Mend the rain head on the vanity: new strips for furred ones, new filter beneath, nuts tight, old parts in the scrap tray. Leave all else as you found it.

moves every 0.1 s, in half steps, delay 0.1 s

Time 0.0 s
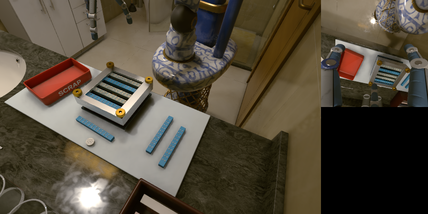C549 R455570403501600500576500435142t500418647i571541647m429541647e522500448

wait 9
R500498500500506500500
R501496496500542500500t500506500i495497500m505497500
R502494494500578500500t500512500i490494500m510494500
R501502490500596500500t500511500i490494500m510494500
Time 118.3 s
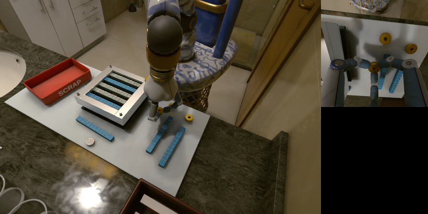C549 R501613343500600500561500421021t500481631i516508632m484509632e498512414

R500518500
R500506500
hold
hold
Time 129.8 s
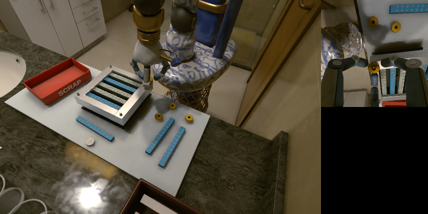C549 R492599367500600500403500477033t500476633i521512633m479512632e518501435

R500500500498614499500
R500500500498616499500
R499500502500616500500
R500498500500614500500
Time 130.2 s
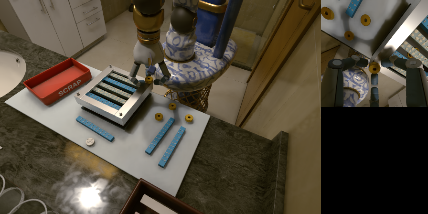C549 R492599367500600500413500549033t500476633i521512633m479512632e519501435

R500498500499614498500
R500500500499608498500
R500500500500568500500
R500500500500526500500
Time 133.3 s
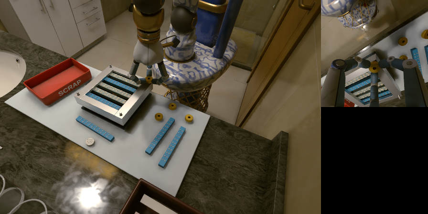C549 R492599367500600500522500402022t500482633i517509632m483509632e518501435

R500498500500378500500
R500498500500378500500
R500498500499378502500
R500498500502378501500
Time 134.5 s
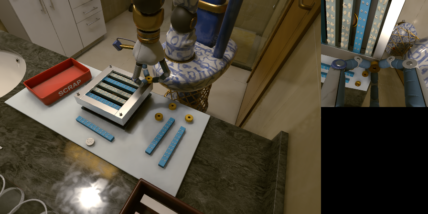C549 R492599367500600500565500576021t500482633i516509632m483509632e518501436

hold
R500500500500506500500t500502498i498498499m503499499
R500500500500516500500t500501500i499499500m501500500
R499498502500554500500t500499500i500501500m499500500
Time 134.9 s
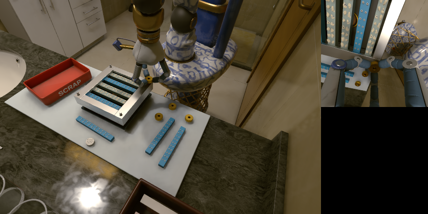C549 R492599367500600500567500575022t500482632i517509632m483509632e518501436

R499498502498594499500t500498500i501501500m499501500
R500500500498614499500t500498500i502502500m498501500
R500500500500616500500t500498500i503502500
R500500500500616500500t500497500m497501500
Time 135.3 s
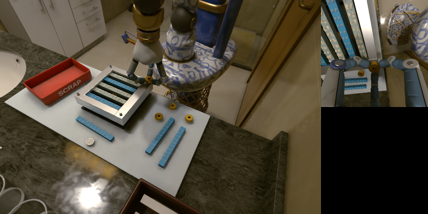C549 R492599367500600500596500527025t500480633i518510633m482511633e518501436

R501500498498616499500t500497500i502501500m498501500
R501500498498618499500i501501500
R500498500501618498500
R500498500501616498500
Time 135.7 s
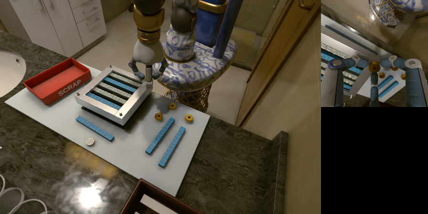C549 R492599367499600500577500436031t500476633i520511633m479512633e518501436

R500500500498616499500
R500500500498616499500
R500500500500616500500
R500500500500618500500
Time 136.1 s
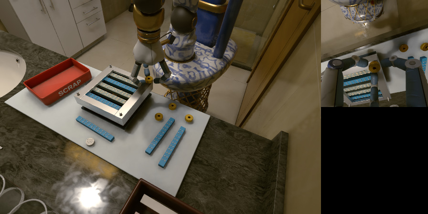C549 R492599367500600500503500400032t500476633i520512633m479512633e519501435

R500500500498618499500
R500500500498616499500
R500500500498616499500
R500500500498616499500
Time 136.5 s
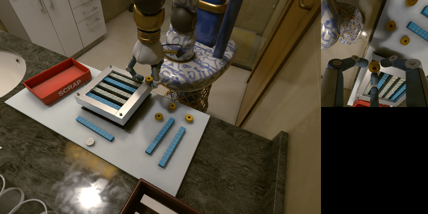C549 R492599367499600500434500425032t500476633i520512633m479512633e519501435

R500498500498618499500
R501498498499618498500
R501500498499616498500
R500500500500616500500
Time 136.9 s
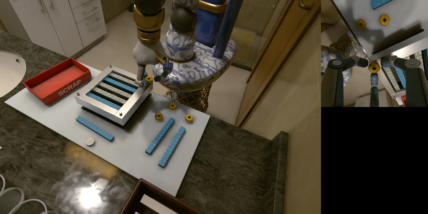C549 R492599367500600500400500502032t500476633i520512633m479512633e519501435

R500500500500616500500
R498500499500616500500
R498500499498616499500
R500500500498618499500
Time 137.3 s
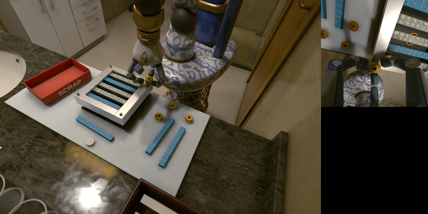C549 R492599367500600500435500576032t500476633i520512633m479512633e519501435

R502498501500610500500
R500500500500570500500
R500500500
hold
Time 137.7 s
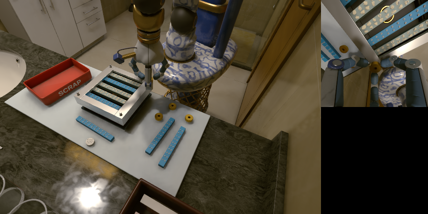C549 R492599367500600500502500600032t500476633i520512633m479512633e519501435

hold
Rt500504500i497499500m503499500
Rt500506500i495497500m505498500
hold
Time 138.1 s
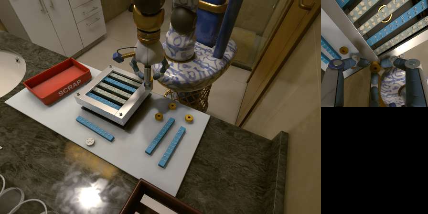C549 R492599367500600500504500600026t500480633i518511633m482511633e519501435

Rt500504500i495497500m504497500
Rt500501500i500500499m500500499
Rt500500498i496498497m503498497
R500500500500492500500t500502497i494497496m506497496
R500500500500452500500t500502498
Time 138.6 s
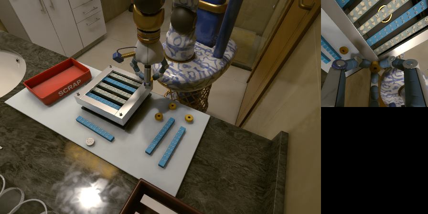C549 R492599367500600500504500600023t500482633i517510633m482510633e519501435

R500498500500410500500i495497497m505498498
R500498500500388500500
R500500500500382500500
R500500500500382500500
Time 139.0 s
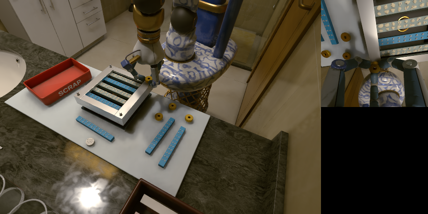C549 R492599367500600500451500587022t500482632i516510633m483509632e519501435

R500498500499382502500
R498498499499382502500
R498500499502382501500m506499497
R498500499502382501500
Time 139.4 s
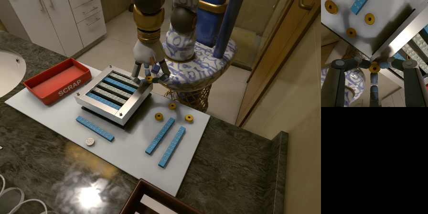C549 R492599367500600499402500519022t500482632i516510632m483509632e519501435

R500498500500382500500
R500498500500382500500i498497498m505499498
R500500500502382501500
R500500500501382502500
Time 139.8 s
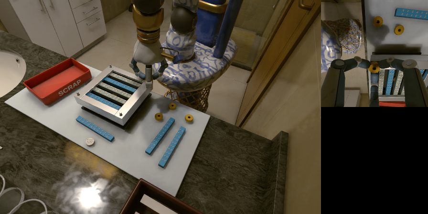C549 R492599367500600500429500429022t500481632i516509632m483509632e519501435

R500500500500382500500
R500500500500382500500
R500500500500382500500
R500498500500382500500
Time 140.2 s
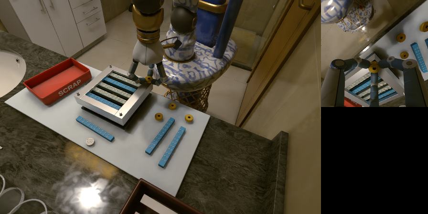C549 R492599367500600500508500400022t500481632i516509632m484509632e519501435

R500500500502382501500
R500500500499382502500
R500500500499382502500
R500500500500382500500
